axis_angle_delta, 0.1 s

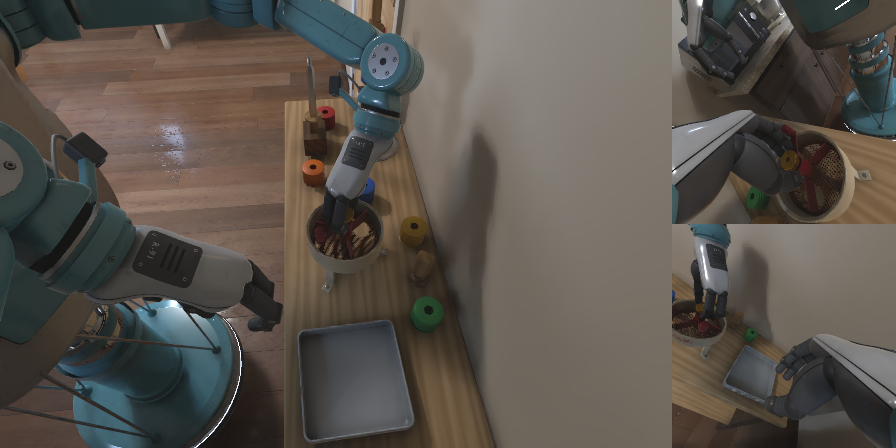R 438 -68 243, 0 0 -100, 100 0 0, 36, tips 15 22 124, 24 72 126, 6 72 125. L 536 153 135, 0 0 -100, 34 94 0, 32, tips 15 -23 124, 24 -70 125, 6 -71 125. Base. Camera 562 -191 586, -7 58 -81, 99 11 -1

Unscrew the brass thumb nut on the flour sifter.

right position: 0.0 0.0 0.0; gripper: 3.7; thumb: 0.0 -0.1 0.0; index: -0.1 0.0 0.0; middle: 0.0 0.0 0.0
left position: 0.0 -0.1 0.0; rotation: 0.01 -0.01 -1.00 24.0; gripper: 3.3; thumb: 0.0 0.0 0.0; index: 0.0 0.1 0.0; middle: 0.0 0.0 0.0
base: 0.0 0.0 0.0
